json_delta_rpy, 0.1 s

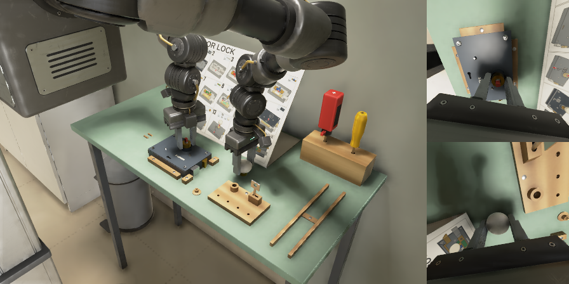R 461 -180 29, 0 0 -100, -100 8 0, 45. L 407 -5 56, 0 0 -100, 94 -33 0, 31. Base. Camera -173 -649 659, 60 56 -57, 68 -74 0

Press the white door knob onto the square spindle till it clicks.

{"right": {"position": {"x": -0.3, "y": 1.7, "z": 5.0}, "grip": 0.32}, "left": {"position": {"x": 0.1, "y": 0.7, "z": 4.5}}}
